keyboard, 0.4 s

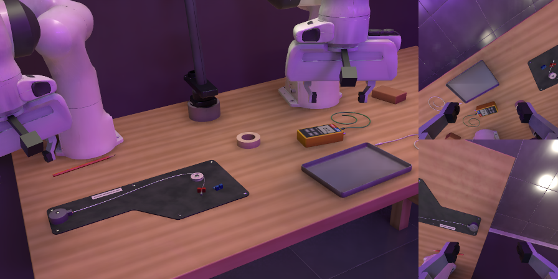R -343 356 662, 6 100 -2, -74 3 -67, 80. L 225 328 811, -3 100 -4, -99 -2 12, 80. Camera 1408, -3 45 89, 100 7 0

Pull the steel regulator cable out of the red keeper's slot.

L> a17 f8 w5 k3
